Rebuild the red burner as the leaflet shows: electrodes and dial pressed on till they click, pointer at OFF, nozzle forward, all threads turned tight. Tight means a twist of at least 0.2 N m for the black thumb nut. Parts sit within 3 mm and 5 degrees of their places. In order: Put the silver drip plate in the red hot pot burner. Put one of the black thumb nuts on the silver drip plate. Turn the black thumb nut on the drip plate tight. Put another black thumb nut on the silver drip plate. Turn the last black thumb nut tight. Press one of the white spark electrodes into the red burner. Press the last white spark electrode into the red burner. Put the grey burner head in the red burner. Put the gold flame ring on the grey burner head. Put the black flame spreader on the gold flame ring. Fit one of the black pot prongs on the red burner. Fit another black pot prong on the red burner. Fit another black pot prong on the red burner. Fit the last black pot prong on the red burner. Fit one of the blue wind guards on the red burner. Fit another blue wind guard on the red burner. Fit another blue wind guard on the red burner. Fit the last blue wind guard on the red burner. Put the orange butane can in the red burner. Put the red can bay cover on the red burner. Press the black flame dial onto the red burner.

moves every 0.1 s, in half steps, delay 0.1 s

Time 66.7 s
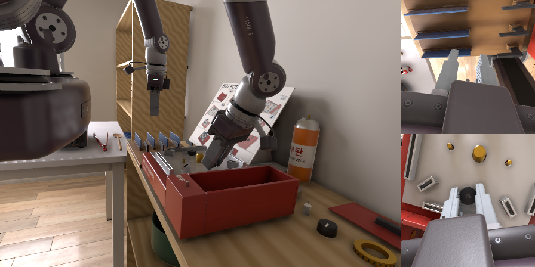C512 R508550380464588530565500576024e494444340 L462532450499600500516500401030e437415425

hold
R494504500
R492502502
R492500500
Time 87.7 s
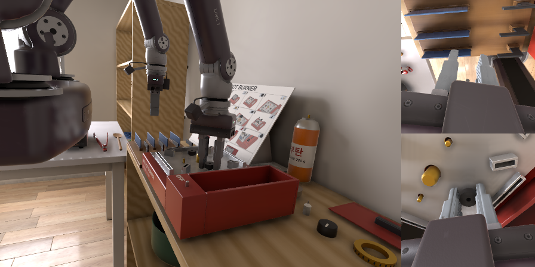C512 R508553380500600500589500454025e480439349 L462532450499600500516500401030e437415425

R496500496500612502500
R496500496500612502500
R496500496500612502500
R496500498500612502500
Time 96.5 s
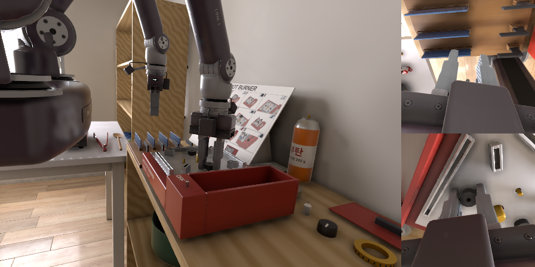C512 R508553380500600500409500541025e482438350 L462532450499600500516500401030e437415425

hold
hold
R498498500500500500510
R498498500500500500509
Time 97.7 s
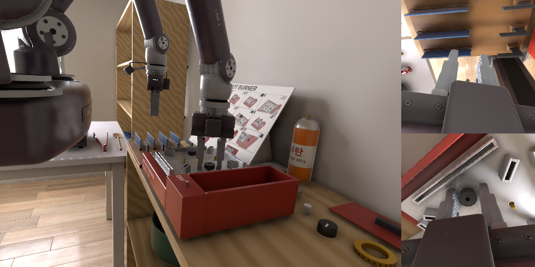C512 R508553380499600500400499492034e482438350 L462532450499600500516500401030e437415425

R498498498502386500500
R498498498502388500500
R500498498500388500500
R500498498500386500500
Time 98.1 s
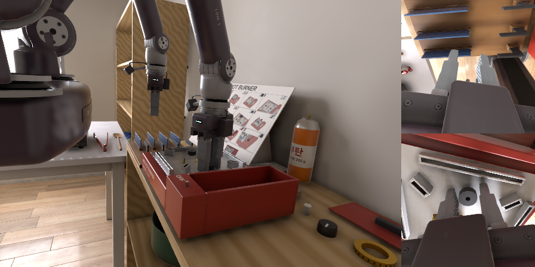C512 R508553380499600500441500419034e482438350 L462532450499600500516500401030e437415425

R498498498500386500500
R498498498500388500500
R498498498500388500500
R498500498502388500500
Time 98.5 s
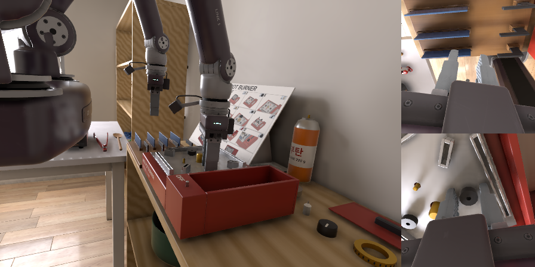C512 R508553380499600499524500403034e482438350 L462532450499600500516500401030e437415425

R500500498502388500500
R500498496500386498500
R498498498500386498500
R498498498500388500500
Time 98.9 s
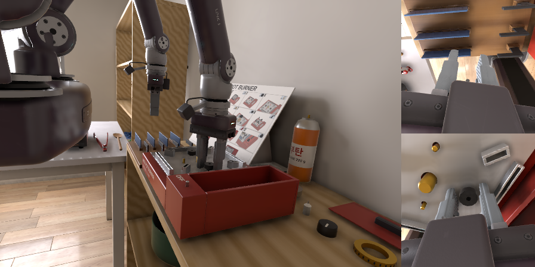C512 R508553380500600500589500455034e482438350 L462532450499600500516500401030e437415425

R500498498500388500500
R500500498500386500500
R498500498500386500500
R498498498500388498500
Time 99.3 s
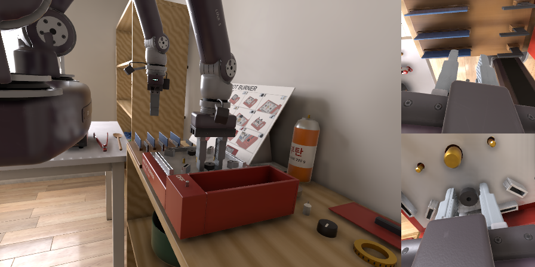C512 R508553380499600500592501539034e482438351 L462532450499600500516500401030e437415425

R498498498500402498500
R498498498500426500500
R500498498500456500494
R500498498500482500500
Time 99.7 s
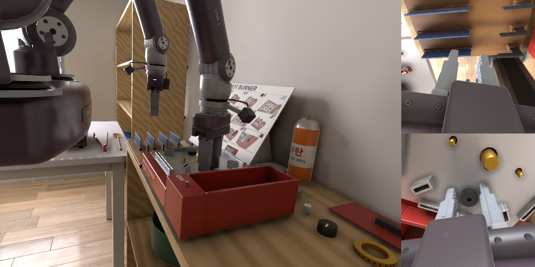C512 R508553380500600499549501587030e482438351 L462532450499600500516500401030e437415425

R498498498502496500494
hold
R498498498500502500494
hold
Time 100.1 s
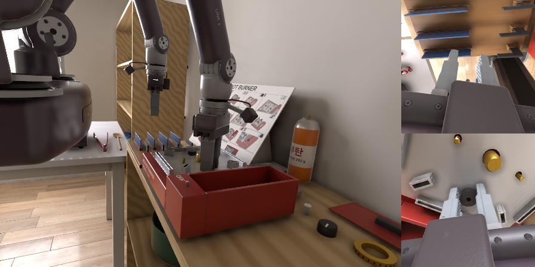C512 R508553380499600500545500589025e482438351 L462532450499600500516500401030e437415425

R498498498500512500500
R498498498500532500500
R498498498500558500500
R498498498500586500500
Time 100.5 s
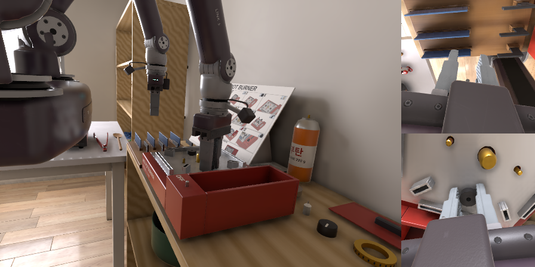C512 R508553380500600500560500580025e482438351 L462532450499600500516500401030e437415425

R498498498500604500500
R498498496500610500500
R498498496500610500500
R498498496500610500500
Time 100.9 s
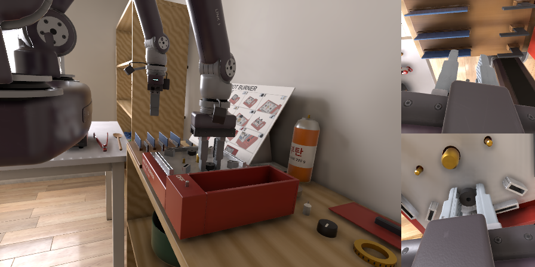C512 R508553380500600500599500514025e482438351 L462532451499600500516500401030e437415425

R498498496500612502500e498506496 Le502500502
R498498496500612502500
R496498496500610500500
R496498498500610500500
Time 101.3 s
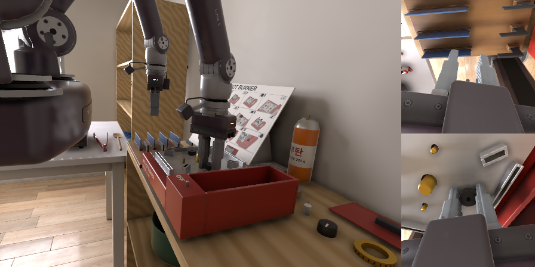C512 R508553380500600500576500435025e482438350 L462532450499600500516500401030e437415425

R496498498500610502500
R496498498500610502500
R496498498500610500500
R496498498500612500500
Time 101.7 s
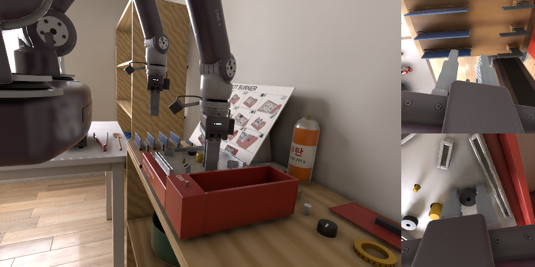C512 R508553380500600500502500400025e482438350 L462532450499600500516500401030e437415425

R496498498500612500500
R496498498500610500500
R496498498502610500500
R498498498502612500500
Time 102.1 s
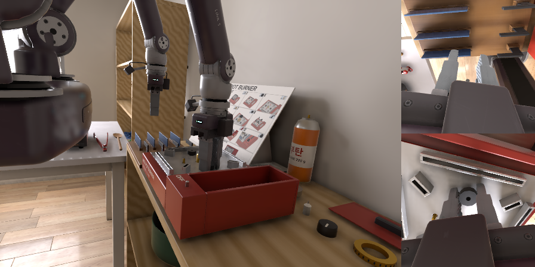C512 R508553380500600499427500432025e482438351 L462532450499600500516500401030e437415425

R498498496500598502500
R498498496500572500500
R498500496500546500500
hold
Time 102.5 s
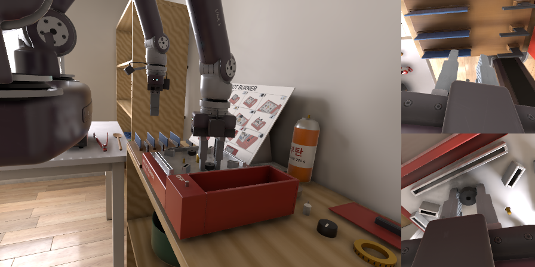C512 R508553380500600500401500489025e482438351 L462532450499600500516500401030e437415425

R498500496500506500500
hold
hold
R498500496500502500511
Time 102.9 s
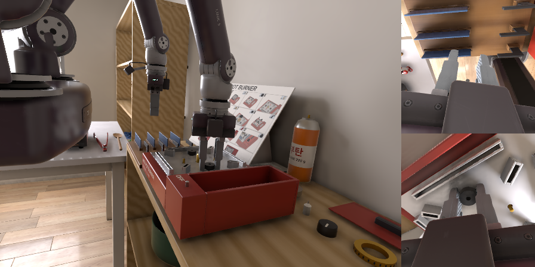C512 R508553380500600500400500494025e482438351 L462532450499600500516500401030e437415425

hold
R498498498
hold
R500492498
R500480498
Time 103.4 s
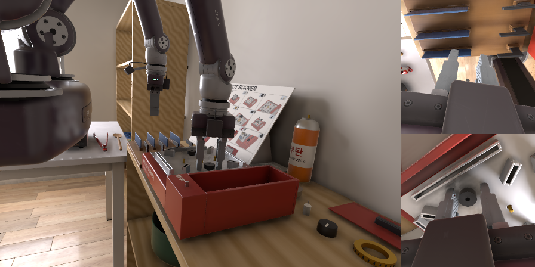C512 R508553380500600500400500494036e482438350 L462532450499600500516500401030e437415425

R502464498500496500500
R508448494500488500500
R527450489500472500500
R549466482500450500500
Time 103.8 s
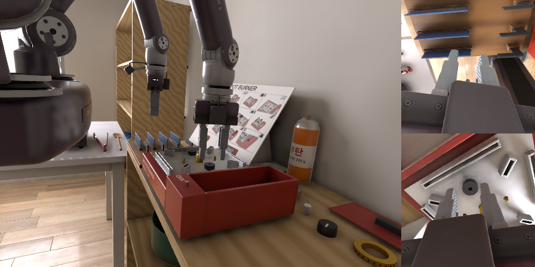C512 R509544379500600500401500487036e480433348 L462532450499600500516500401030e437415425

R569482475500430500500
R581492472500418500500
R585496470500410500497
R586496468498408498500
